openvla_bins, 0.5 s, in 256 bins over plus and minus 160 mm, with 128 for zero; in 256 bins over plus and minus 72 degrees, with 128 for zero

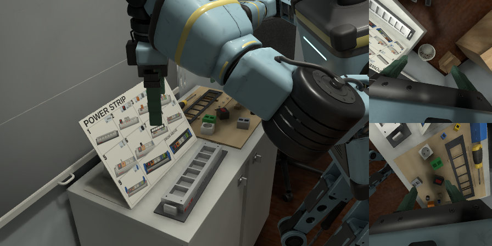R 140 -157 1348, 2 86 51, -74 -33 59, 70. L -49 -38 644, 2 86 51, 1 51 -86, 110. Base. Camera 753, -2 -86 -51

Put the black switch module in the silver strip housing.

140 129 166 129 158 146 146 128 128 128 128 128 128 255 128 128 128
